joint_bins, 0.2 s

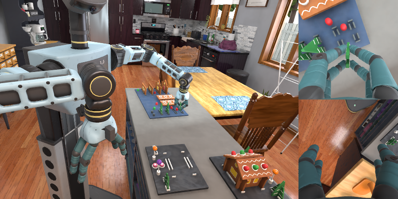R joints -15 101 29 134 -72 92 160, 331 -290 290, 0 0 -100, 36 93 0, 112, tips 19 -66 131, 19 66 131, -19 66 131, -19 -66 131. L joints 79 82 -101 91 -107 74 28, 406 543 81, -6 27 -96, 97 23 1, 0, tips 19 8 131, 19 -9 131, -19 -8 130, -19 8 130. Torso joints 782. Base. Camera 557 -601 653, -29 86 -43, 93 35 8

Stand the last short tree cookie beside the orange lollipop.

128 128 128 128 128 128 128 255 128 128 128 128 128 128 128 128 128 128 128 128 127 132 128 149 118 126 118 0 128 128 128 128 128 128 128 128 128 128 128 128 128 128 128 128
